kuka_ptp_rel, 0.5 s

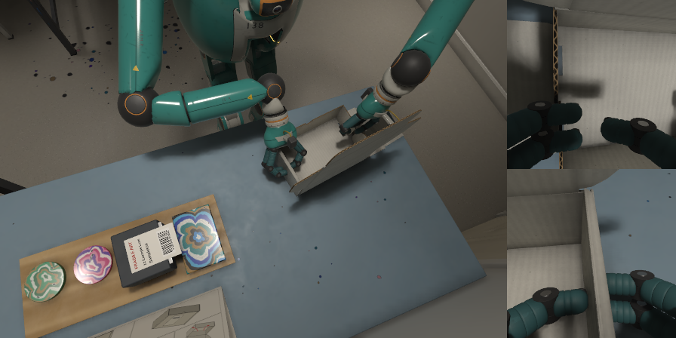R joints 57 43 -65 115 16 -87 171, 508 -124 31, 69 -6 -72, -4 -100 4, 8, tips 0 -11 125, 12 14 128, -12 15 128. L joints 91 49 -87 92 -82 62 -31, 489 85 63, 2 -23 -97, 0 -97 23, 14, tips 0 16 129, 12 -15 131, -12 -14 130. Torso joints 479. Base. Camera 671 -354 742, -28 20 -94, 47 88 4

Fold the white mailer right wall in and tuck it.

R: PTP_REL {A1 -6.28, A2 -2.08, A3 1.40, A4 -0.50, A5 -11.59, A6 2.02, A7 -0.29}
R: GRIP(4.0)
R: SET_thumb({thumb_x 0.0, thumb_y -5.6, thumb_z 4.8})
R: SET_index({index_x 0.0, index_y 3.9, index_z 2.9})
R: SET_middle({middle_x 0.0, middle_y 4.0, middle_z 2.1})
L: PTP_REL {A1 0.06, A2 -0.07, A3 0.03, A4 -0.16, A5 0.07, A6 0.06, A7 -0.09}
L: GRIP(18.6)
L: SET_index({index_x 0.0, index_y 1.4, index_z -0.6})
L: SET_middle({middle_x 0.0, middle_y -1.2, middle_z 1.0})
